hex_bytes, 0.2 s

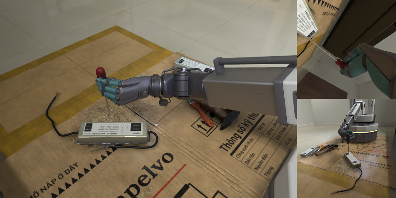R -129 440 532, -84 -1 54, -54 -1 -84, 17, tips 13 29 125, 24 60 122, 6 61 126, -12 60 118, -27 79 107. Camera 655, 0 68 73, 100 0 0

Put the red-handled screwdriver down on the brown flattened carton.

81387276663B81B863FBE800800800800800800800800800800800800800800800
